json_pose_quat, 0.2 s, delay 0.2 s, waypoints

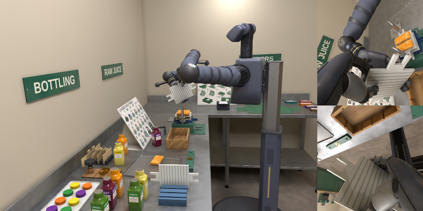R 430 153 1154, -64 76 7, -33 -19 -92, 96, tips 16 -15 121, 21 113 120, 4 108 124, -13 112 119, -28 106 101. L 423 136 1208, 29 10 -95, -61 79 -10, 19, tips 16 -29 124, 24 -63 126, 8 -64 125, -10 -40 59, -22 -40 53. Base. Camera -156 1631 1414, 44 -87 -21, -90 -44 -5
{"right": {"position": [0.430, 0.153, 1.154], "rotation": [0.627, -0.673, -0.106, 0.377], "gripper": 0.096, "thumb": [0.016, -0.015, 0.121], "index": [0.021, 0.113, 0.120], "middle": [0.004, 0.108, 0.124], "ring": [-0.013, 0.112, 0.119], "little": [-0.028, 0.106, 0.101]}, "left": {"position": [0.423, 0.136, 1.208], "rotation": [0.154, -0.325, 0.933, 0.000], "gripper": 0.019, "thumb": [0.016, -0.029, 0.124], "index": [0.024, -0.063, 0.126], "middle": [0.008, -0.064, 0.125], "ring": [-0.010, -0.040, 0.059], "little": [-0.022, -0.040, 0.053]}, "base": [0.000, 0.000, 0.000]}

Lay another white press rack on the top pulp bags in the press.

{"right": {"thumb": [0.014, -0.010, 0.122], "index": [0.021, 0.106, 0.123], "middle": [0.004, 0.103, 0.125], "ring": [-0.012, 0.108, 0.120], "little": [-0.029, 0.107, 0.100]}, "left": {"position": [0.418, 0.134, 1.226], "rotation": [0.154, -0.327, 0.932, 0.001], "index": [0.024, -0.064, 0.126], "middle": [0.006, -0.064, 0.125], "ring": [-0.010, -0.041, 0.063], "little": [-0.021, -0.039, 0.059]}, "base": [0.000, 0.000, 0.001]}
